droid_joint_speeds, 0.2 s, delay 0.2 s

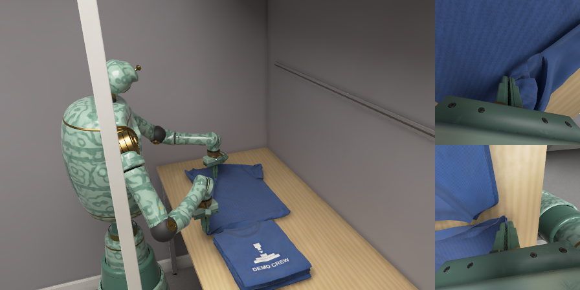R joints 18 35 -44 114 77 -121 172, 332 -195 61, 0 0 -100, -99 -15 0, 3. L joints 43 23 -40 61 73 -103 -24, 521 272 41, -1 -1 -100, -97 -26 1, 2. Torso joints 428. Base. Camera -16 -1559 1072, 27 87 -41, 95 -31 -4

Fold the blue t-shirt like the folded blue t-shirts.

[0.00, 0.00, 0.00, 0.00, 0.00, 0.00, 0.00, 1.00, 0.00, 0.00, 0.00, -0.01, 0.00, 0.00, -0.01, 1.00, 0.000, 0.000, 0.000, 0.00]
